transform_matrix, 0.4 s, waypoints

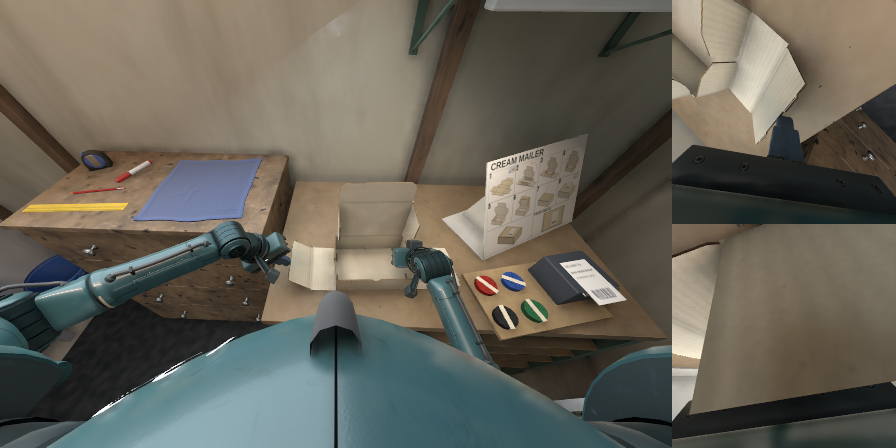R 499 -208 29, 68 0 -73, 1 100 1, 2. L 448 142 56, 31 -34 -89, -33 84 -44, 0. Base. Head 0 49. Camera 107 1 605, 66 0 -75, 0 -100 0
right matrix: -0.730 0.013 0.684 0.499 0.014 1.000 -0.004 -0.208 -0.684 0.006 -0.730 0.029; gripper: 0.002
left matrix: -0.891 -0.330 0.313 0.448 -0.430 0.836 -0.342 0.142 -0.149 -0.439 -0.886 0.056; gripper: 0.000
base: 0.000 0.000 0.000
head: 0.000 0.850

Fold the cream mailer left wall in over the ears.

right matrix: -0.724 0.005 0.690 0.498 0.009 1.000 0.002 -0.205 -0.690 0.008 -0.724 0.025; gripper: 0.000
left matrix: -0.903 -0.280 0.324 0.446 -0.424 0.698 -0.577 0.090 -0.065 -0.659 -0.749 0.100; gripper: 0.044
